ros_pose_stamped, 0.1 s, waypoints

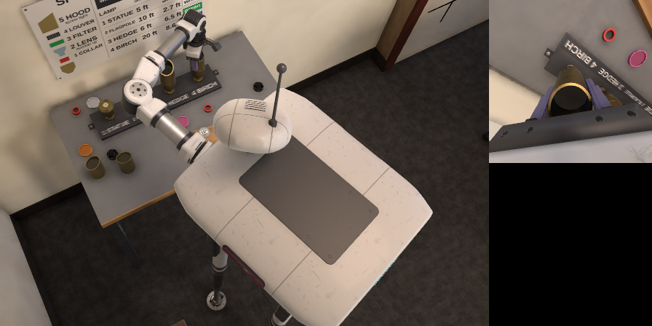R 701 -304 134, 0 0 -100, -54 84 0, 57. Base. Camera -163 439 1719, 25 -32 -91, -72 -69 5
pose: {position: {x: 0.7015, y: -0.3040, z: 0.1337}, orientation: {x: 0.282, y: -0.959, z: -0.002, w: 0.001}}
gripper: {position: 0.0571}
base: {forward: 0.0000, left: 0.0000, turn_left: 0.000}

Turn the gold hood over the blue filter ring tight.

pose: {position: {x: 0.7014, y: -0.3040, z: 0.1341}, orientation: {x: 0.148, y: -0.989, z: -0.002, w: 0.004}}
gripper: {position: 0.0472}
base: {forward: 0.0004, left: 0.0001, turn_left: -0.001}
